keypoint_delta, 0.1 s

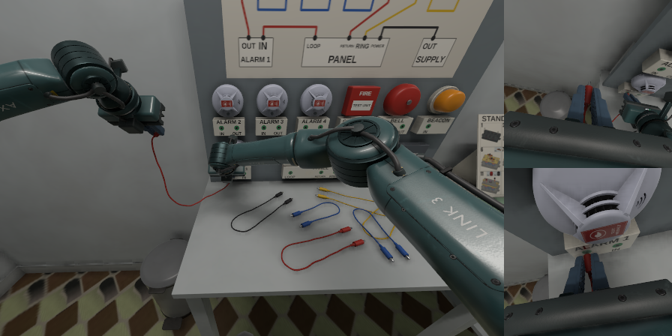R -80 356 539, -2 72 69, 100 0 2, 12. L -257 157 454, -2 70 72, 100 0 3, 12. Base. Head -2 31. Camera 426, 0 52 86, 100 0 0

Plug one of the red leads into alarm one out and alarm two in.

R500500510512498503489498502 L500501501488499499511500500 B500500500
